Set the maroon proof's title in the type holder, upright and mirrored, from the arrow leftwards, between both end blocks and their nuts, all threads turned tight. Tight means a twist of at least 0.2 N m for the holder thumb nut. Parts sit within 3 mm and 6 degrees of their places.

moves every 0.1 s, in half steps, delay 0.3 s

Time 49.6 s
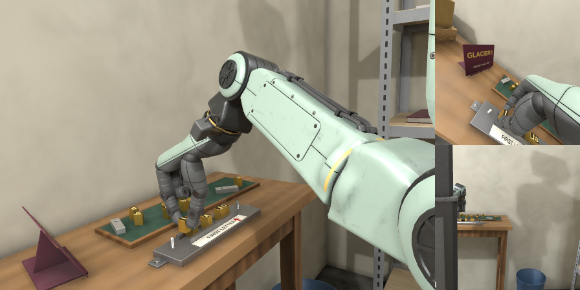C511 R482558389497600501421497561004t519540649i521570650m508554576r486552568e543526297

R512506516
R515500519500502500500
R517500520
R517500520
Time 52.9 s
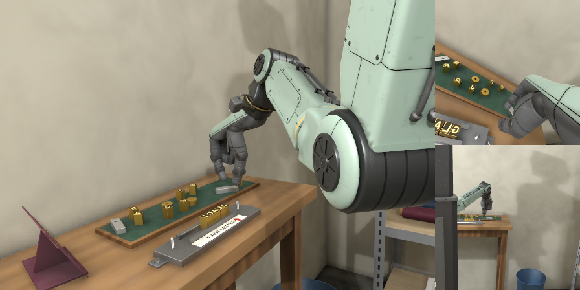C511 R504554439498600502439497579012t520534649i521578650m508552590r487548579e537521332

R517506547502510499500
R508504523
R502502507502502501500
hold
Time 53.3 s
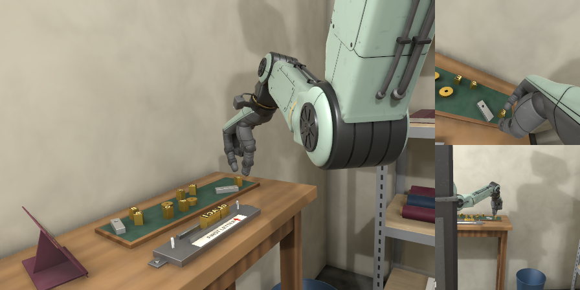C511 R511555458498600502448498586012t520534649i521578650m508552590r487548579e537515348

hold
hold
R493508502
R488516505
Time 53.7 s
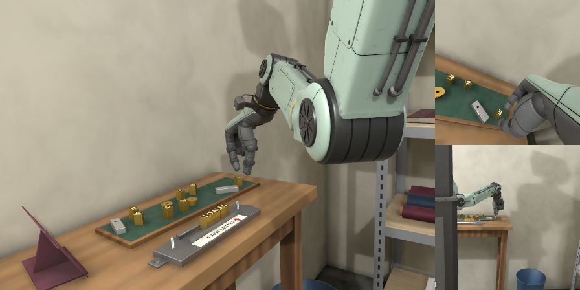C511 R512555460498600502450497586012t520534649i521578650m508552590r487548579e538514350

R488524507501500498500
R490528505t500501500i500498500
R495524503t500505500i501495500
R498516499
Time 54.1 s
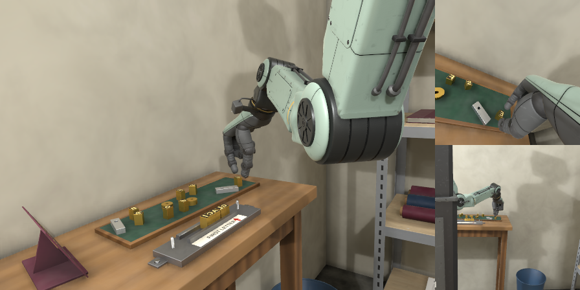C511 R510558460498600503450497586012t520534649i521578650m508552590r487548579e537514350

Rt500504500i501495500
Rt500504500i500495500
Rt500501500i500495500
Rt500503499i500497499m500500499
